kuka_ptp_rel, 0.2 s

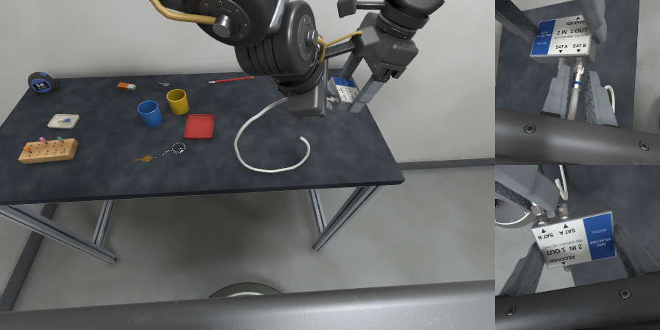R joints 127 39 -111 110 -70 32 75, 490 -228 1044, 0 22 -98, 100 -1 0, 74. L joints 120 -3 -99 108 -47 -12 -81, 464 -172 1051, 37 -57 -73, -85 11 -52, 18. Torso joints 659. Camera 121 -4 1344, 57 -3 -82, -6 -100 0

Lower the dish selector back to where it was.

R: PTP_REL {A1 0.03, A2 0.10, A3 0.01, A4 0.09, A5 0.00, A6 -0.01, A7 0.00}
R: GRIP(64.6)
L: PTP_REL {A1 -4.81, A2 0.63, A3 3.30, A4 -13.27, A5 -1.79, A6 23.09, A7 5.06}
L: GRIP(17.9)
